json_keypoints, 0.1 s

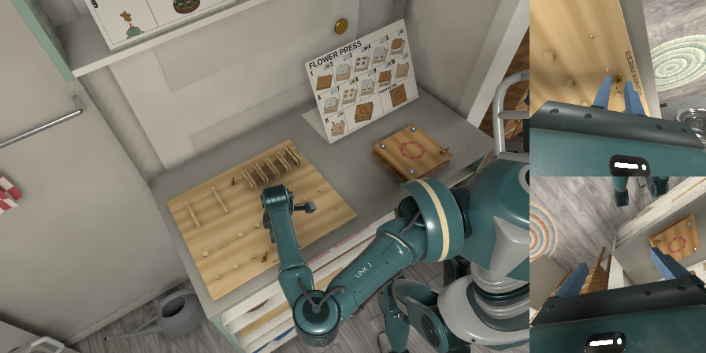R 286 -205 322, 0 0 -100, 0 100 0, 110. L 191 520 53, 1 -2 -100, -97 23 -2, 24. Base. Camera -301 538 980, 62 0 -79, -15 -98 -12
{"right": {"points": [286.1, -205.0, 441.9, 286.2, -270.0, 321.9, 286.2, -140.0, 321.9]}, "left": {"points": [189.5, 521.5, 172.8, 169.4, 524.5, 52.5, 212.5, 514.5, 53.2]}, "base": [0.0, 0.0, 0.000]}

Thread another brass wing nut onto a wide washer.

{"right": {"points": [286.4, -205.3, 441.5, 286.4, -270.3, 321.5, 286.5, -140.3, 321.5]}, "left": {"points": [189.4, 523.6, 171.7, 168.7, 526.9, 51.5, 212.0, 517.6, 51.9]}, "base": [-0.1, 0.1, 0.000]}
